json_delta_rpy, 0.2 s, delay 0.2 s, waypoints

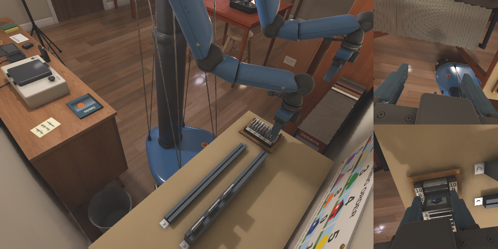R 499 15 83, 0 0 -100, 1 -100 0, 49. L 528 367 205, 0 0 -100, 0 -100 0, 94. Base. Camera 626 -699 739, -44 52 -73, 72 69 5

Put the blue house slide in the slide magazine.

{"right": {"position": {"x": 0.0, "y": -0.2, "z": -27.0}, "rotation": {"roll": 0.0, "pitch": 0.2, "yaw": -0.2}, "grip": 0.48}, "left": {"position": {"x": -0.2, "y": -0.3, "z": 0.4}}, "base": {"forward": 0.2, "left": -0.2, "turn_left": 0.0}}
